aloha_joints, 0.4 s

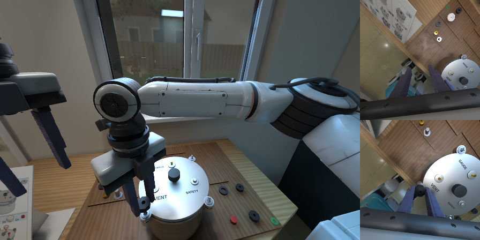R joints 111 2 -88 91 111 -92 -135, 356 68 208, 0 0 -100, 70 -71 0, 31. L joints 150 48 -113 108 -47 102 116, 341 227 339, 1 1 -100, 86 -50 0, 50. Torso joints 361. Base. Camera 162 -7 514, 91 -7 -41, -8 -100 0
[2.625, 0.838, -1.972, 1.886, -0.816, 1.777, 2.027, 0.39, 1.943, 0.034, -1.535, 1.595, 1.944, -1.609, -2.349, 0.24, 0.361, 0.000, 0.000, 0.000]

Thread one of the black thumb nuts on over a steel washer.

[2.625, 0.838, -1.972, 1.886, -0.816, 1.776, 2.026, 0.39, 1.925, 0.035, -1.546, 1.611, 1.926, -1.592, -2.341, 0.00, 0.361, 0.000, 0.000, 0.000]
